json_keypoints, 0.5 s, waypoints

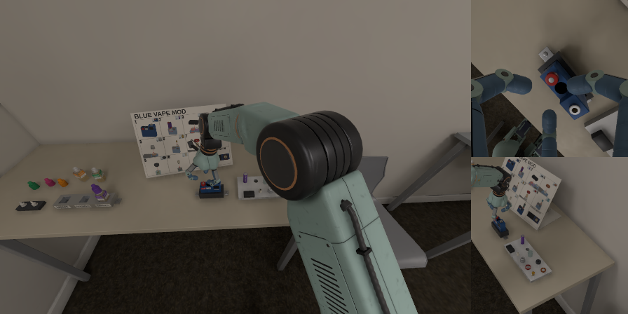R 508 315 959, -1 24 -97, 31 -92 -23, 44, tips 0 -30 133, 26 15 132, -26 15 133. Camera 57 207 1498, 73 -3 -69, -4 -100 0
{"arm": {"points": [508.9, 286.9, 1075.7, 498.1, 344.7, 966.4, 517.9, 286.0, 951.9], "thumb": [0.0, -29.8, 133.0], "index": [25.9, 14.6, 132.3], "middle": [-26.1, 14.9, 132.8]}}

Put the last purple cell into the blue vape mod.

{"arm": {"points": [507.5, 295.8, 1093.2, 487.3, 320.1, 973.2, 527.3, 270.7, 973.3], "thumb": [0.0, -30.4, 132.9], "index": [26.2, 14.8, 132.4], "middle": [-26.1, 14.8, 132.8]}}
